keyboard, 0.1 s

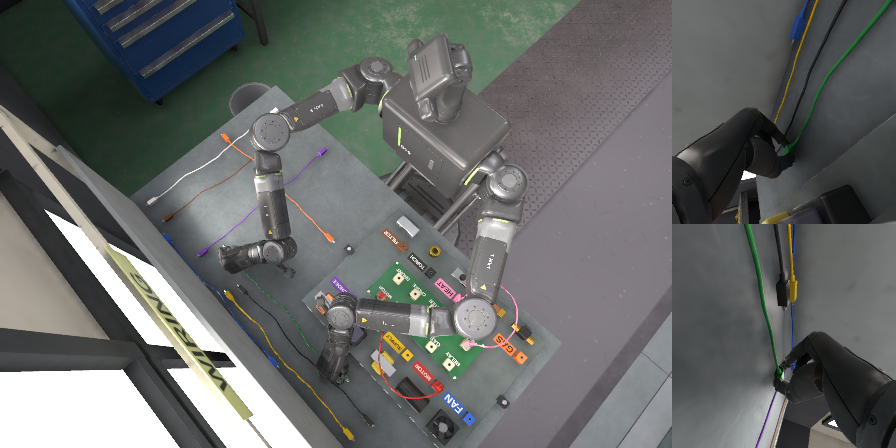R -333 1156 322, -54 62 57, -72 1 -69, 2, tips 15 34 124, 16 58 125, 7 44 69, -10 40 61, -21 40 55. L 3 1155 -20, 41 81 -43, 72 0 69, 1, tips 15 -35 124, 16 -57 125, 6 -44 69, -9 -40 61, -21 -39 55. Base. Camera 1169, -1 94 33, 100 1 0

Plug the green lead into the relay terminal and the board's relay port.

R> x2 little 0 0 -1 L> x1 little 0 -1 -1
